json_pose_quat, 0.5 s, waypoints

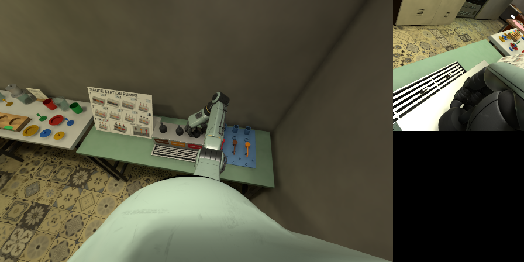R 628 -87 135, -1 0 -100, -2 100 0, 39, tips 19 27 148, 31 85 150, 8 86 149, -13 49 73. Base. Head -8 56. Camera 100 -11 945, 55 -8 -83, -14 -99 0
{"arm": {"position": [0.628, -0.087, 0.135], "rotation": [0.004, 0.009, -1.000, 0.001], "gripper": 0.039, "thumb": [0.019, 0.027, 0.148], "index": [0.031, 0.085, 0.150], "middle": [0.008, 0.086, 0.149], "ring": [-0.013, 0.049, 0.073]}, "base": [0.000, 0.000, 0.000], "head": [-0.141, 0.977]}

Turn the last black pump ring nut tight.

{"arm": {"rotation": [0.001, -0.392, -0.920, 0.001], "gripper": 0.024, "thumb": [0.021, 0.040, 0.146], "index": [0.030, 0.078, 0.149], "middle": [0.008, 0.079, 0.148], "ring": [-0.013, 0.050, 0.069]}}
